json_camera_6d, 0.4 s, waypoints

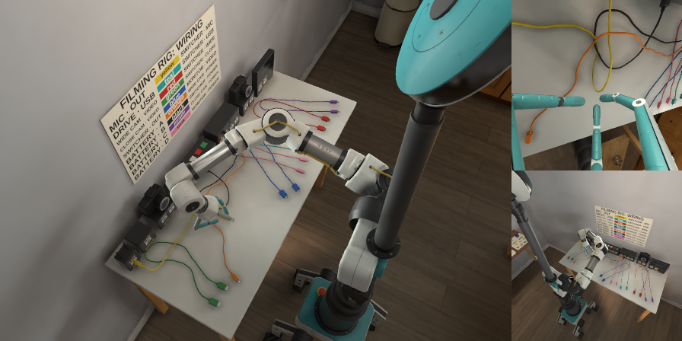R -108 171 1413, 34 30 89, 78 -62 -8, 24, tips 0 -29 167, 11 7 200, -11 6 199. Base. Camera 1367, 0 -53 -85
{"arm": {"position": [-0.108, 0.171, 1.413], "rotation": [-0.528, -0.723, 0.445, 0.779, -0.621, -0.085], "gripper": 0.024, "thumb": [0.000, -0.029, 0.167], "index": [0.011, 0.007, 0.200], "middle": [-0.011, 0.006, 0.199]}, "base": [0.000, 0.000, 0.000]}

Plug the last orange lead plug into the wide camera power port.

{"arm": {"position": [-0.113, 0.272, 1.358], "rotation": [0.192, -0.832, 0.520, 0.908, -0.050, -0.416], "gripper": 0.023, "thumb": [0.000, -0.029, 0.167], "index": [0.011, 0.007, 0.200], "middle": [-0.011, 0.006, 0.199]}, "base": [0.000, -0.001, 0.000]}
